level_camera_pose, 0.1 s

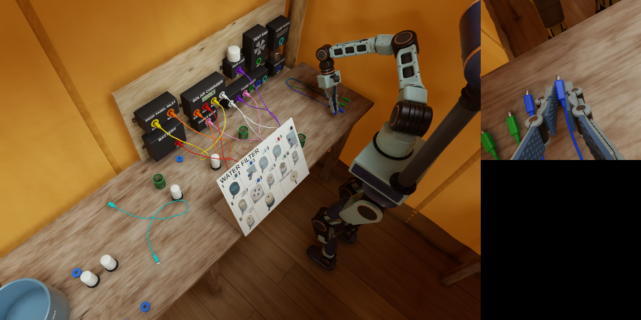R 484 1180 1136, 28 84 -46, -85 0 -52, 12. Base. Camera 1229, 1 82 57, 100 -1 0
R621795534528584454415500448012 B500500500

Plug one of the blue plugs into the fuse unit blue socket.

R613789535518584448406500467000
